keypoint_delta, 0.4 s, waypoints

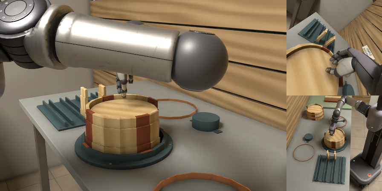R -58 237 813, -3 100 6, -19 -6 98, 20, tips 13 23 105, 20 56 106, 5 55 106, -8 34 55. Base. Camera 380, 0 29 96, 100 0 0

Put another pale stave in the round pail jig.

R437500560488500500528499507t500499500i500500500m500501500r500500500 B500500500
